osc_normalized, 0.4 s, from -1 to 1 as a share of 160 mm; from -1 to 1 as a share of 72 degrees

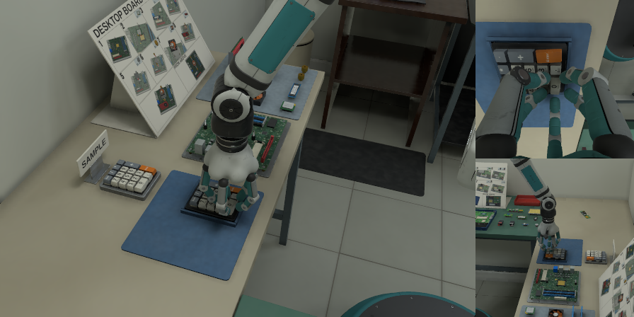R 544 228 45, 0 0 -100, -74 67 0, 33, tips 0 -24 147, 24 -7 147, 14 19 145, -15 21 147, -19 -6 145. Camera 206 845 749, 36 -68 -64, -87 -49 3

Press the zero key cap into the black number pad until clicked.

[0.000, 0.000, 0.000, 0.000, 0.000, 0.000, 0.44, 0.000, -0.020, 0.000, 0.019, -0.007, 0.000, 0.014, 0.021, 0.006, -0.010, 0.011, 0.000, -0.041, -0.013, 0.007]
